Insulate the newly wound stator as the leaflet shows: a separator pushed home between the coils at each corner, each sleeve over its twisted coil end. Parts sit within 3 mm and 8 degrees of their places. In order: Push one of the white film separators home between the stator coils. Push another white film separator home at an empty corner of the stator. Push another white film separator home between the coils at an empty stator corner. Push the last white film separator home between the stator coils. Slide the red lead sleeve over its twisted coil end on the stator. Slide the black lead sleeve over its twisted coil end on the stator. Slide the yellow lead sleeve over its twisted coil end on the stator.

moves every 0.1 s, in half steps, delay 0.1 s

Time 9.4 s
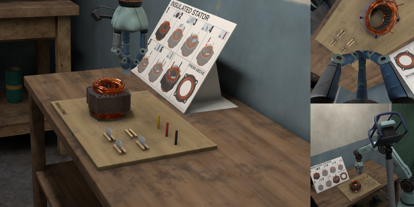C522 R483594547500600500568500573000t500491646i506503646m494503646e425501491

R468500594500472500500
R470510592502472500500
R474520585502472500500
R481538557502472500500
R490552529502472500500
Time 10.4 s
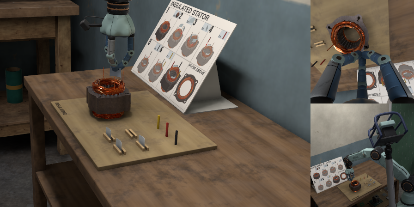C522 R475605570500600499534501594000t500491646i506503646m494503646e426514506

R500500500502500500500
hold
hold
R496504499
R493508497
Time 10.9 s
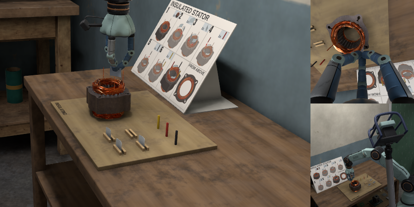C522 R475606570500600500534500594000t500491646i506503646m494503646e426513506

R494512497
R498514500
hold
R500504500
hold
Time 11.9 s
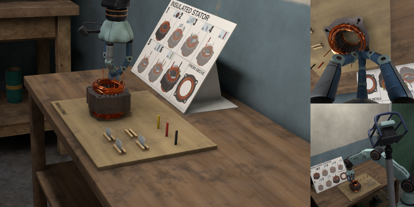C522 R474610570500600500534500594000t500491646i506503646m494503646e426514506

R500510502
R500508502
hold
hold
Rt500503499i496498498m504498498
Rt500501500i499500500m501500500
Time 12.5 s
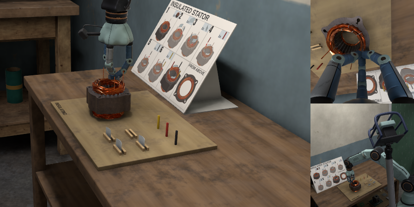C522 R474611570500600500534500594000t500491646i506503646m494503646e426515507

Rt500498500i502501500m498501500
Rt500496499i504502500m496502500
Rt500496499i504503500m496503500
hold
Rt500499500i504503501m496503501
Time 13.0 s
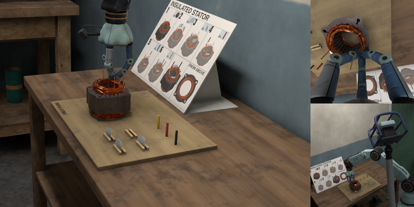C522 R474612570500600500534500594006t500486646i508504645m492504645e426515507

Ri504502501
Rm496502501
Rm496502502
Ri499500500
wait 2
R502484500m496503503
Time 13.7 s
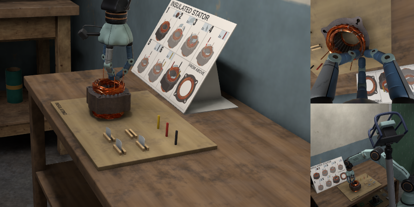C522 R474612570500600500534500594010t500485646i511506646m490505645e426515507

R503464496500502500500
R508440479500508500500i501501500m499501500
R517428456500516500500
R525444432500524500500i502501500m501500499
R533470411498528500500i501501501
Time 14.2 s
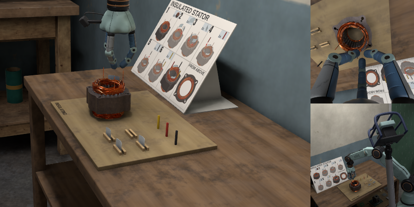C522 R476600566500600501540500592013t500485646i511507646m487507647e425509502

R537494403498528500500
R537510401500528500500
R537524405500528500500
R537536405498528502500
R536548409498528502500
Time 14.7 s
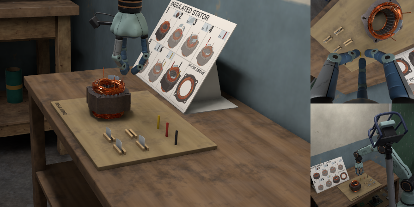C522 R486600538500600501564499577013t500485646i512508647m487507646e428501486

R533556415500528500500
R530562418500528498500
R527564422498528500500
R523564435498528500500
R520562451500528500500
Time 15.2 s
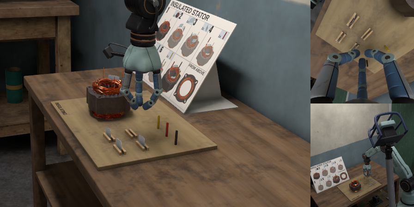C522 R495616516499600500582500557013t500485646i512508647m487507646e435504480

R512548472500524498500
R505534487498518498500
R501516496
R500504500500502500500
hold
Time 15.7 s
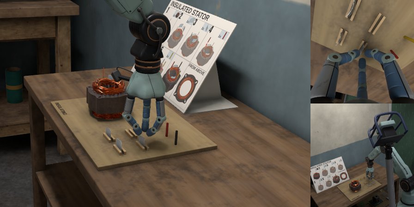C522 R497626510500600500590500543013t500485646i512508647m487507646e439507480

R500500500
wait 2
R500512500
R500522500
R500522502
R500516502
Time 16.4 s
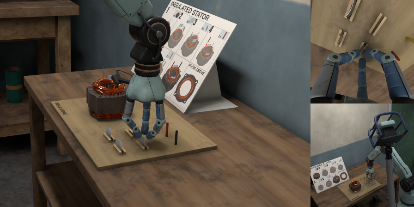C522 R497628510500600500590500543013t500485646i512508647m487507646e440509480

R500508500
hold
Rt500504500i496497500m504498500
hold
Rt500504500i495497499m504497500
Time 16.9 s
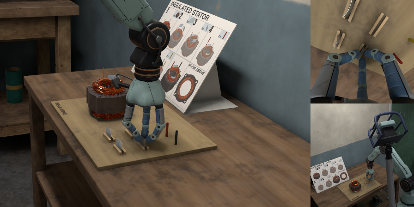C522 R497630510500600500590500543009t500488646i511506647m489507647e440510481

Rt500504501i495497500m504497500
Rt500504500i495497500m504497500
Rt500499500i500499500m505497500
Rt500503498i496497497m504498497
Rt500507496i492495494m508496494
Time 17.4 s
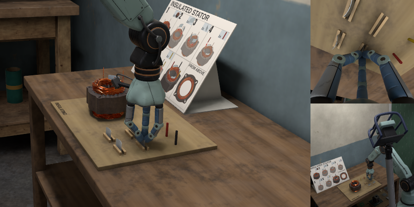C522 R497630510500600500590500543002t500490647i507504648m493504648e440510481

Ri491495494m508496494
Rt500507497
hold
hold
R500494500
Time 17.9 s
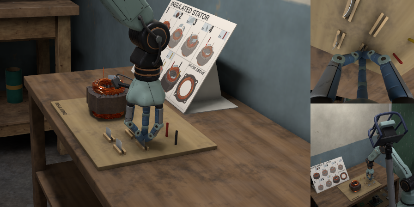C522 R497630510500600500590500543000t500492646i506504646m494504646e440510481

R500486500
R500476500
R502464500
R502452500
R500448500
